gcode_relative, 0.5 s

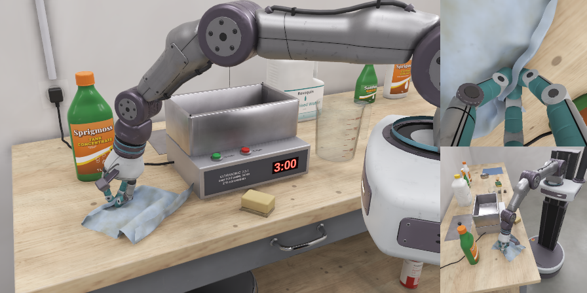R 616 -49 22, 33 -3 -94, 84 -43 31, 0, tips 0 -6 125, 5 3 125, -3 1 124. Camera 165 571 461, 31 -86 -40, -94 -34 -1

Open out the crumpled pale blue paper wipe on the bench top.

G91 G1 X22.5 Y-18.1 Z0.1 A-0.6 B-3.7 C-0.1 S29.2
